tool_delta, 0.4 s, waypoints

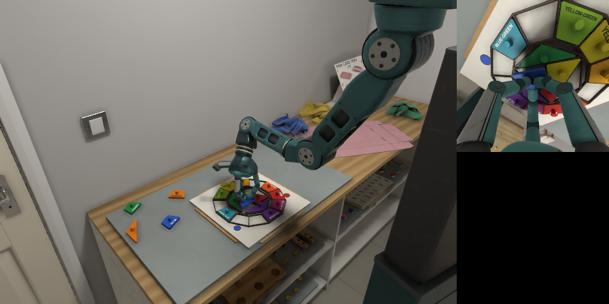R 36 708 896, 6 99 -10, 54 5 84, 7, tips 0 -13 152, 9 5 152, -10 6 152. Base. Camera 785, -2 51 86, 100 4 0

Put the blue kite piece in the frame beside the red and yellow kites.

R498501506502500502493t500511494i486489491m513489491 B500500500
